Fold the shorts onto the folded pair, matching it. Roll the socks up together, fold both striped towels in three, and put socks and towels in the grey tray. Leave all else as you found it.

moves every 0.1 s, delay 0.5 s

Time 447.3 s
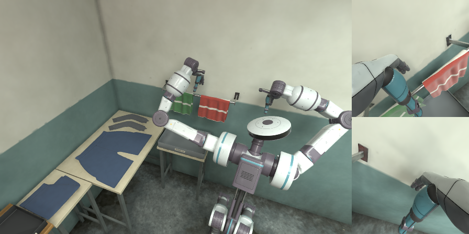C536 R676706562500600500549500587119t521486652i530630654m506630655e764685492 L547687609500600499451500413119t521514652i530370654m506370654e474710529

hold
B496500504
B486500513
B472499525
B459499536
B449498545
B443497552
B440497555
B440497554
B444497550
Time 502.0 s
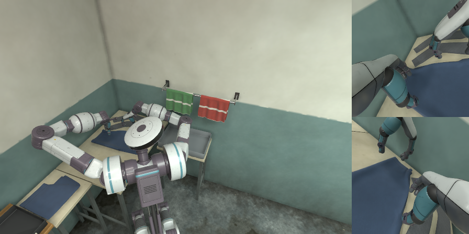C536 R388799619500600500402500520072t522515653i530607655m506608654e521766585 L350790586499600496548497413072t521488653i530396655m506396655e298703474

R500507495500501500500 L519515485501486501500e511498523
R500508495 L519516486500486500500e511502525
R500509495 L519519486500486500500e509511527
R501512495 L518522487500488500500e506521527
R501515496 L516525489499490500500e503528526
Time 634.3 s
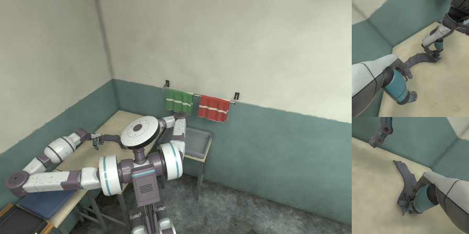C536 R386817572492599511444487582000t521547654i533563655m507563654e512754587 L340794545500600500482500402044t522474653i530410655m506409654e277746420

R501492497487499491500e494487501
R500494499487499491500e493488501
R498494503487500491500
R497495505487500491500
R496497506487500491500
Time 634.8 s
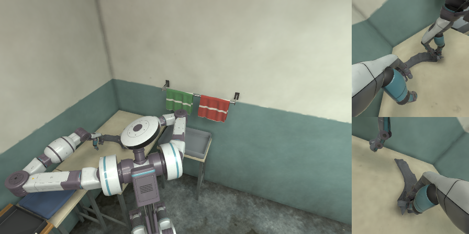C536 R388812569501600498444503583000t521547654i533563655m507563654e511749587 L340794545500600500482500402044t522474653i530410655m506409654e277746420

R494497508488500491500
R493497509489500492500
R494498508491500494500
R496499507493500496500m500493496
R497499505495500497500
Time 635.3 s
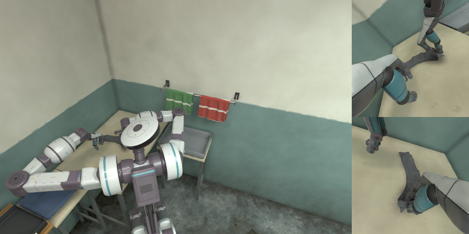C536 R388809569518595473446532578000t521547654i533563655m507563654e506746588 L340794545500600500482500402044t522474653i530410655m506409654e277746420

R498500503498500498500e496497500
R499500501
hold
hold
hold
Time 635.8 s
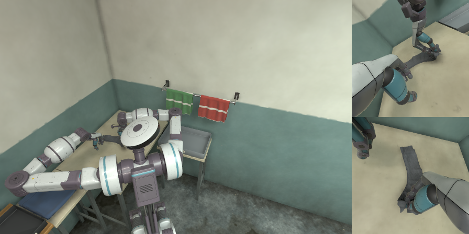C536 R385807573527587459450550571000t521547654i533563655m506563654e499747588 L340794545500600500482500402044t522474653i530410655m506409654e277746420

hold
R499500501498500499500
R498501503496500497500
R496502505494500496500
R495502507492500495500
R494502510490500493500
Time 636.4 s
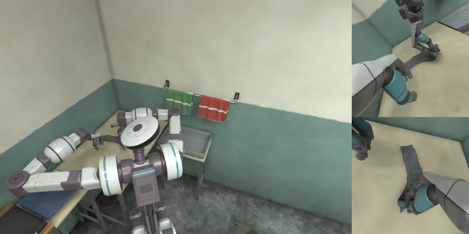C536 R385807573528587459451550571000t521547654i533563655m506563654e498746588 L340794545500600500482500402044t522474653i530410655m506409654e277746420

R493503511489500492500
R492505511489500492500
R491506511488500492500
R492506511489499492500e472506496
R492507511490499492500e473505495
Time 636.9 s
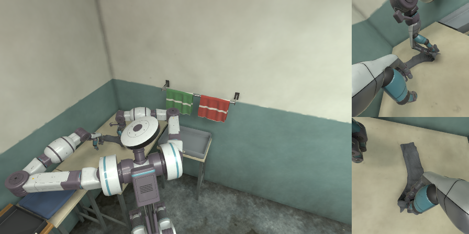C536 R384808575534579450455561565000t521547654i533563655m506563654e492748588 L340794545500600500482500402044t522474653i530410655m506409654e277746420

R493508510492500493500e476507495
R494509508493500495500e480508496
R496506506495500497500
R498504504497500498500
hold
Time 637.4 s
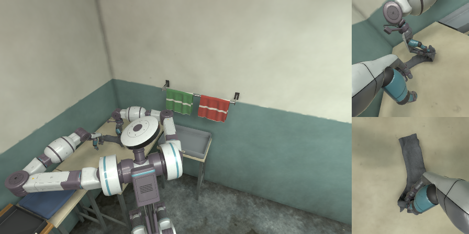C536 R380810581545561434465579550000t521547654i533563655m506563654e477752586 L340794545500600500482499402044t522474653i530410655m506409654e277745420

hold
hold
R500500500
hold
hold
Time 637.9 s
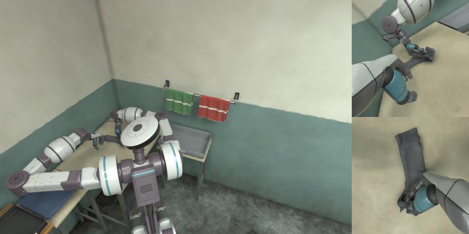C536 R378813584548550428471587541000t521547654i533563655m506563654e470755585 L340794545500600500482499402044t522474653i530410655m506409654e277746420

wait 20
R500498500
R500496499t503521492i496488495m500497498
R500495499t501505497i497501499m500507500
R501496499t501491499i498515501m500515500
R501497499t501487500i499518501m500516501
R501497500t502484501i499520500m500514501
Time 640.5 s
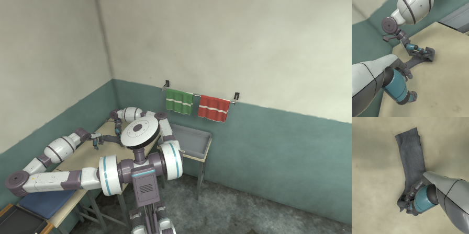C536 R378813584548550428471586541000t521547654i533563655m506563654e470755585 L340794545500600500482500402044t522474653i530410655m506409654e277746420

R500497500t500492501i499509499m500506501
R500498499i499501499
R500499499t500501500
R500499501i500498500
R498497504501500501500
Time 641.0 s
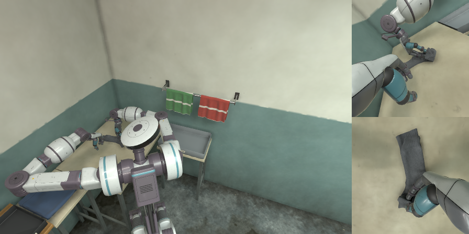C536 R378810583548550428471586541023t521537653i530580656m506579654e471754585 L340794545500600500482500402044t522474653i530410655m506409654e277746420

R495495506503500502500
R494493508506500503500
R494492508507500505500
R495489508509500507500
R496488507510500507500
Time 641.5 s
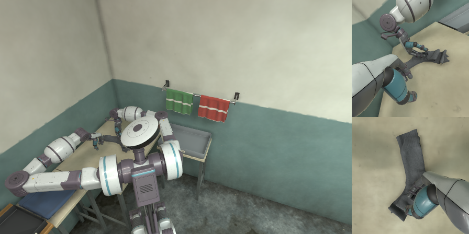C536 R378809584548551429471586542027t522535653i530581655m506581655e470753585 L340794545500600500482500402044t522474653i530410655m506409654e277746420

R498490503509500506500
R501494499506500504500e512490502
R503494496506500504500
R504492494508500506500
R506491493511501508500
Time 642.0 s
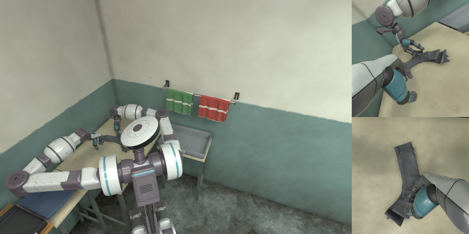C536 R375805588543563436464577552027t522535653i530581655m506581655e472750585 L340794545500600500482500402044t522474653i530410655m506409654e277746420

R507491491512501509500
R508493489513500509500
R508496489513500509500
R508498489513500509500e525491500
R509499488512500509500
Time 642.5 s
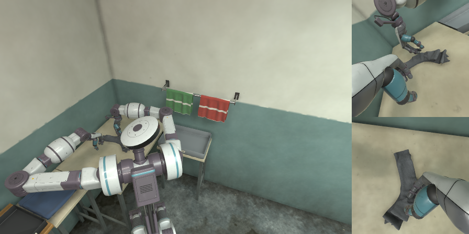C536 R375802587537576447457565563027t522535653i530581655m506581655e480744587 L340794545500600500482500402044t522474653i530410655m506409654e277746420

R509499486512500509500
R510501486513500509500
R510501486513500509500
R511502485512500509500
R511503484512501509500e518500499
